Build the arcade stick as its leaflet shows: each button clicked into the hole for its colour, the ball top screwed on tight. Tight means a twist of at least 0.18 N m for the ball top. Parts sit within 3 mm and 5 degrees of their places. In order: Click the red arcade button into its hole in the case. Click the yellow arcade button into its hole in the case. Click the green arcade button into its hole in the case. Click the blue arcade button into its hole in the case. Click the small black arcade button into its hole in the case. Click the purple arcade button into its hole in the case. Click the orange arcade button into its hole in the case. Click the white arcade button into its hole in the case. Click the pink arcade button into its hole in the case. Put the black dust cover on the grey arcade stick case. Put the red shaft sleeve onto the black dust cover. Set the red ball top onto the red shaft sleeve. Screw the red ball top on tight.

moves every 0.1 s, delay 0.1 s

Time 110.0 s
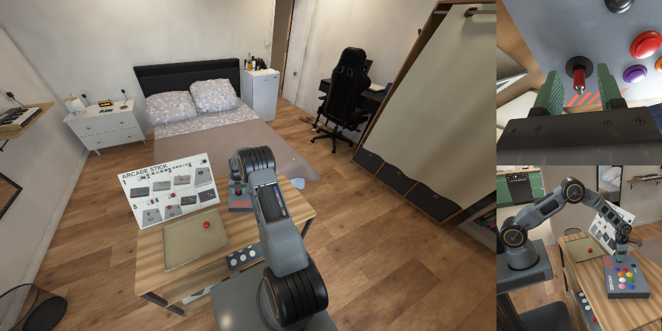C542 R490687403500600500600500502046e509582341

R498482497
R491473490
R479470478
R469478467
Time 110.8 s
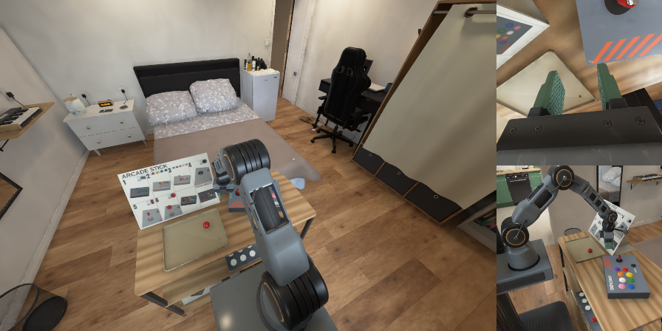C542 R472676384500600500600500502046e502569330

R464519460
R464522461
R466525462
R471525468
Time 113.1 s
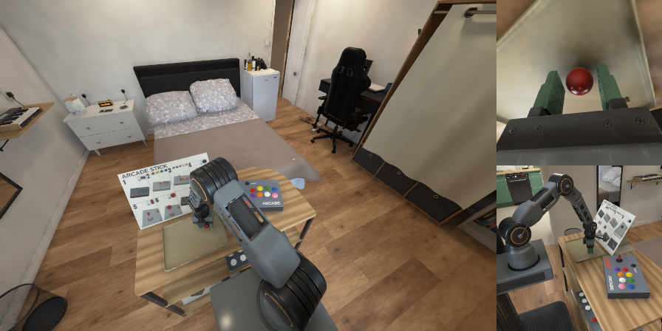C542 R449701358500600500600500502045e482581325

R501500500500500500460
hold
hold
hold
R502496503500498500500
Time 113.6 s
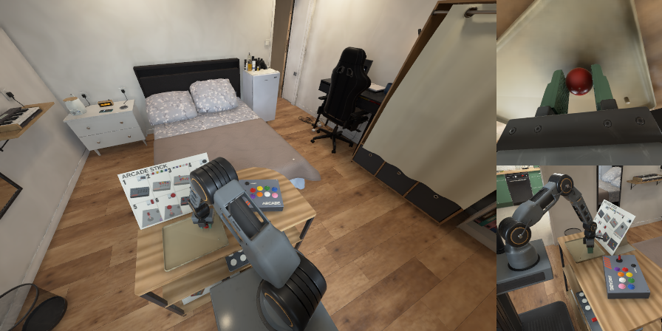C542 R450701358500600500600500502033e482581325

R507489509500496500500
R516481517500493500500
R524477526500491500500
R530476533500490500500
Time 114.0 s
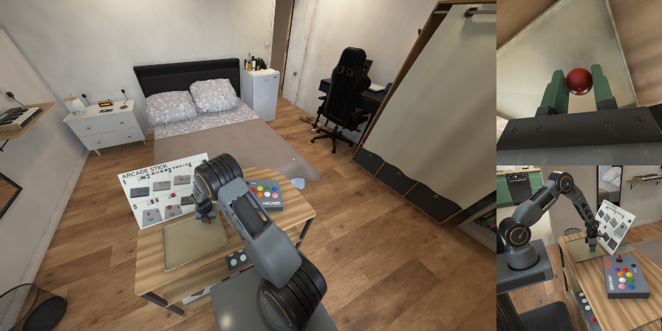C542 R456695365500600500599500511033e487577327

R531476536500490500500
R532477536500489500500
R532479536500488499500
R533479537500488499500
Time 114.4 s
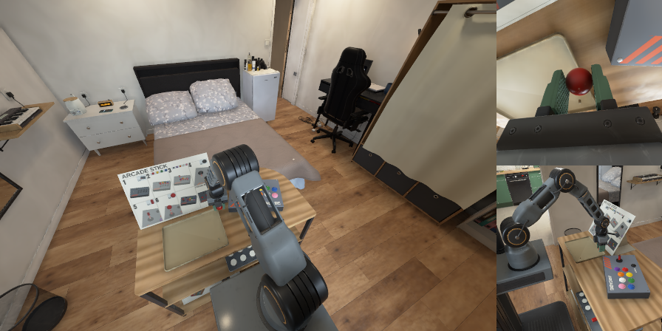C542 R469685380500600500596500527033e498573331

R533480537500488500500
R533482537500489500500
R533483537500490500500
R529488533500491500500
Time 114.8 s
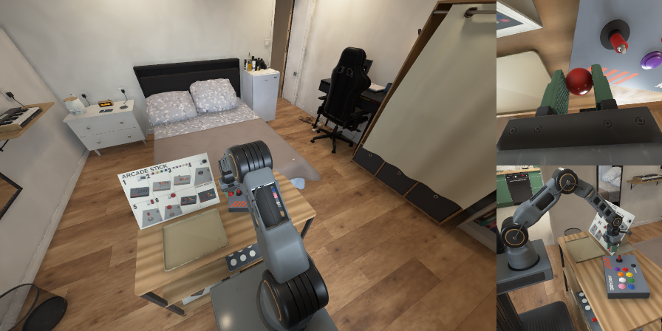C542 R483677395500600500591500542033e507573335

R523494525500492500500
R514499516501494500500
hold
R501500501
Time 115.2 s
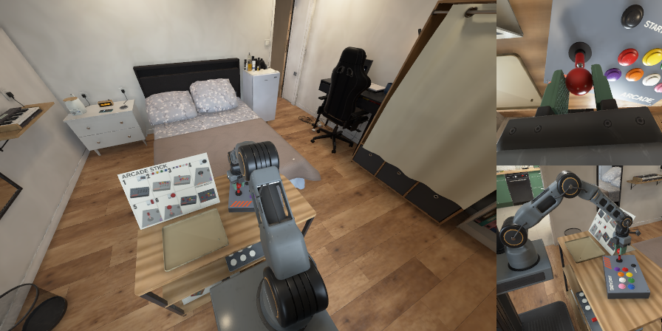C542 R490676403500600500587500550033e510576338

hold
hold
hold
R499504500
R499507500
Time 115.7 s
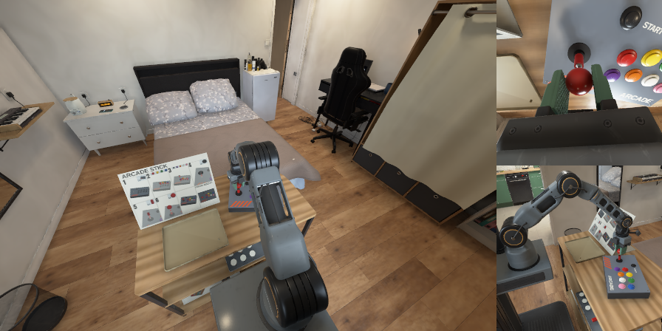C542 R490676403500600500587500550033e510575338

R499508500
R500506500
hold
hold
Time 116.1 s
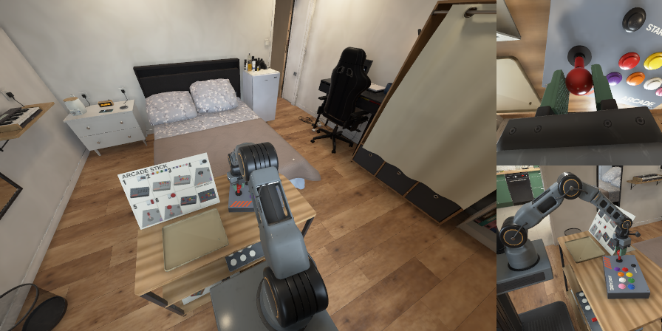C542 R490679403500600500587500550033e510577339

hold
R500502500
R500504500500504500500
R500503500500522500500
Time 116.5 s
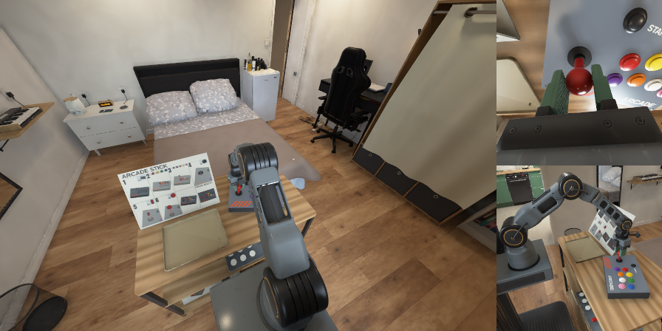C542 R490679403500600500588500548033e510577339

R500503501500542500500
R500503500500553499500
R500503500500555499500
R500503500500555499500
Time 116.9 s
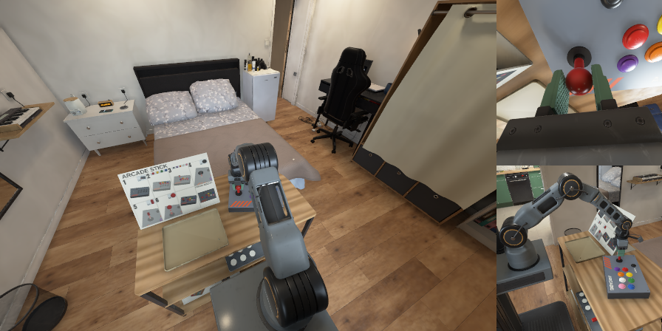C542 R490679403500600500599500483033e509577339

R499503500500555499500
R499503500500555499500
R499503500499555499500
R499503501499555499500
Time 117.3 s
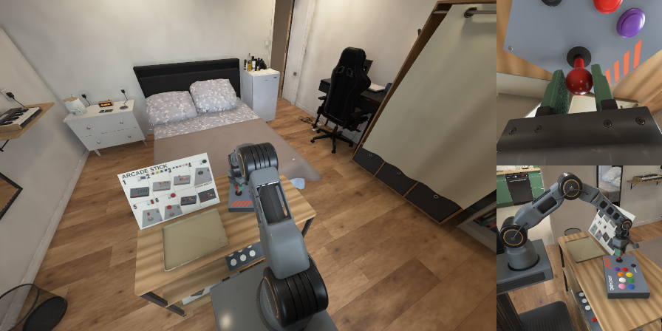C542 R490679403500600501566501425033e509577339

R499503501499555499500
R499502501500555499500
R499502501500555500500
R499502501500555500500
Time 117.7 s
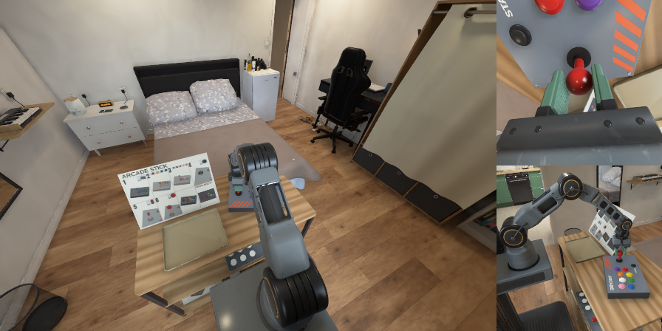C542 R490679403500600500483500401033e509577339

R499502501500555500500
R499502501500555500500
R499502501500552499500
R499502501500534499500
